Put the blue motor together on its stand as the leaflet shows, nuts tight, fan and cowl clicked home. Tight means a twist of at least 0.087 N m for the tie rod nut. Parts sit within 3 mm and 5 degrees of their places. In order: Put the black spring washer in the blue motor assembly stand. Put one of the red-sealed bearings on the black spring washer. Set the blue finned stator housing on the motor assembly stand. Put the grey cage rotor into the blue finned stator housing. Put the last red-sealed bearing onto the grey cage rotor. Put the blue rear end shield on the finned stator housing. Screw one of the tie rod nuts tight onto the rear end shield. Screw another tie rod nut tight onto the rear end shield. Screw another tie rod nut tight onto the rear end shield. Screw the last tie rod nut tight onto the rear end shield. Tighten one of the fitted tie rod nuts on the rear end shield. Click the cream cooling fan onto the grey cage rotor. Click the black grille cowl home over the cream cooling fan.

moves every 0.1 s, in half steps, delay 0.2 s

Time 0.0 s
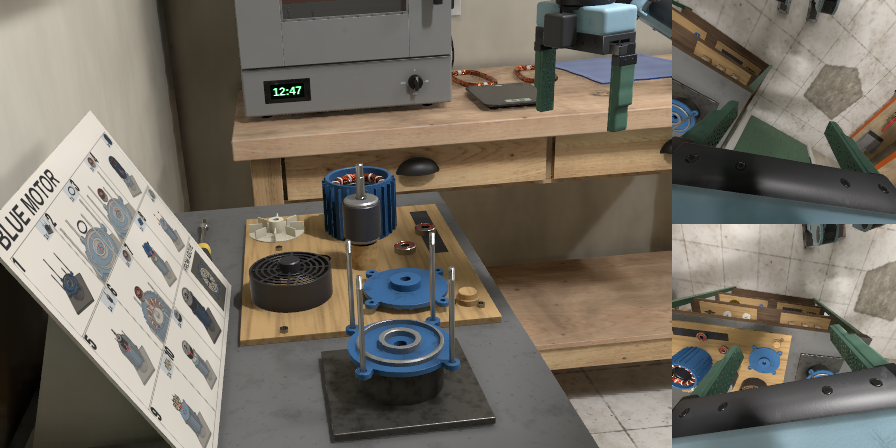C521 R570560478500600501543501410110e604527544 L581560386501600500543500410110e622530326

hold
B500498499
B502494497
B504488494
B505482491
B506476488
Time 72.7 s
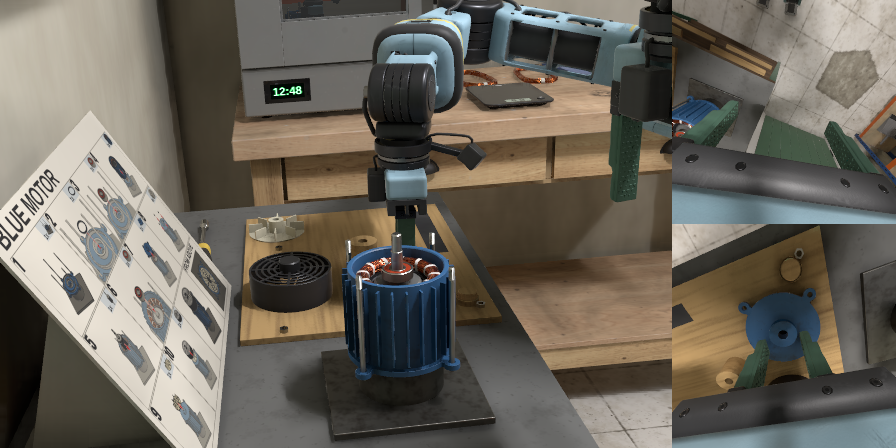C521 R519605484500600499497499400040e548542555 L563560395501600500529499404110e607527335

R500500500502500500516
hold
hold
hold
R500504500
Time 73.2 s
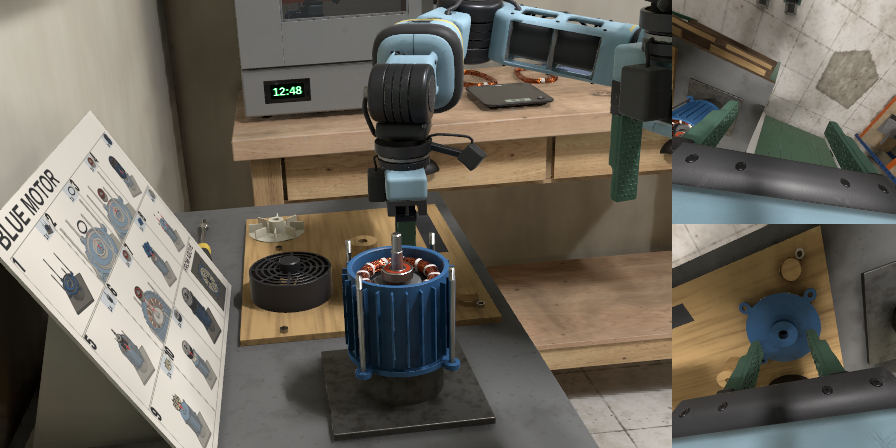C521 R518605484500600500497500400056e548542554 L563560395501600500529499404110e607527335

R498518500
R498534502
R498538502
R500534502
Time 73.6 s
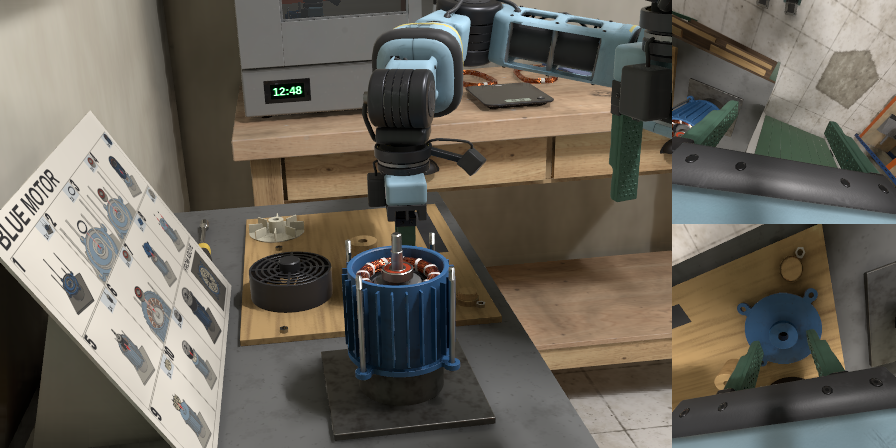C521 R518609485500600500497500400056e548544554 L563560395501600500529499404110e607527335

R500518500
R500506500
hold
hold
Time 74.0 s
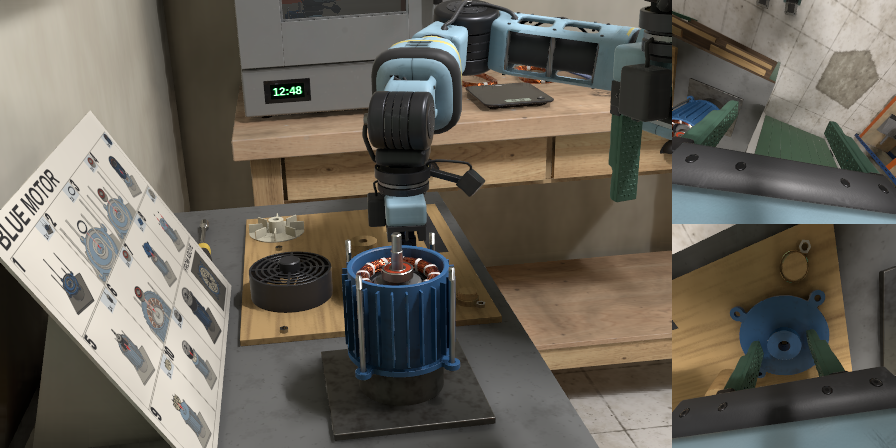C521 R518614485500600500497500400056e548546554 L563560395501600500529499404110e607527335

R500500500500500500479
hold
hold
hold
hold
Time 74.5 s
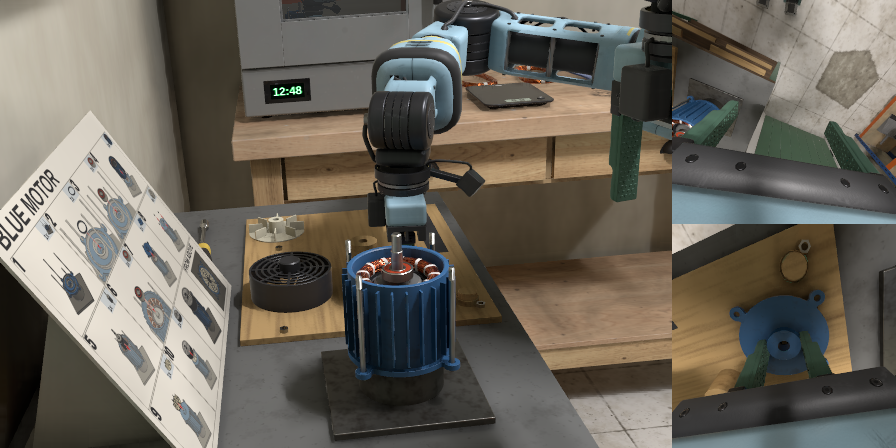C521 R518614485500600500497500400040e548546554 L563560395501600500529499404110e607527335

R500500500500500500494
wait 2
R500478500e502484502 Le500500500
R500454500e507474505
R500426498e506470501
R502408498e508462500
R498396490
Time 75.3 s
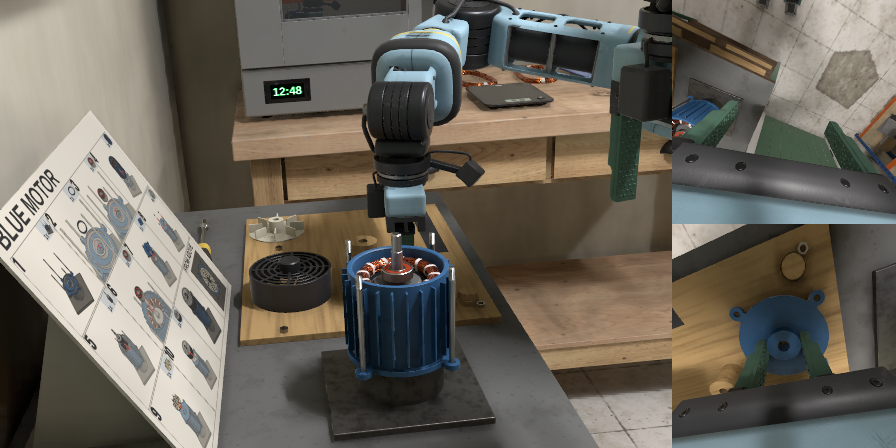C521 R518608485500600500497500400040e548542554 L563560395501600500529499404110e606528335

R498402482500500498500
R495406468500498498500
R495408456500496500500e495454456
R494416444500496500500
